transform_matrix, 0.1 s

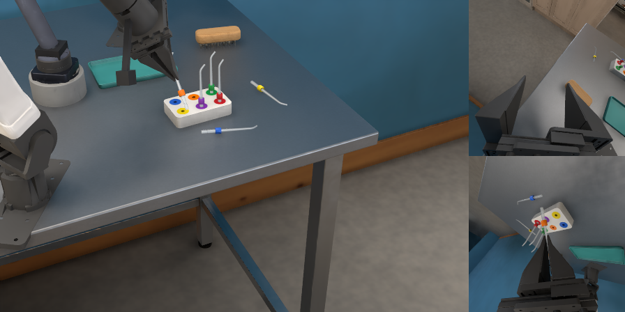R 241 -75 103, 39 39 -84, -89 -8 -45, 3. L 302 359 122, 68 -42 -60, -49 -87 5, 75. Camera 480 -1009 644, -12 80 -60, 99 14 0
right matrix: 0.239 -0.891 0.386 0.241 -0.918 -0.078 0.389 -0.075 -0.316 -0.448 -0.836 0.103; gripper: 0.003
left matrix: 0.541 -0.491 0.683 0.302 -0.256 -0.870 -0.422 0.359 0.801 0.054 -0.596 0.122; gripper: 0.075

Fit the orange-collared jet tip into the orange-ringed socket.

right matrix: 0.151 -0.905 0.397 0.244 -0.896 0.045 0.443 -0.068 -0.419 -0.422 -0.804 0.104; gripper: 0.000
left matrix: 0.540 -0.492 0.683 0.302 -0.256 -0.869 -0.423 0.359 0.802 0.054 -0.596 0.122
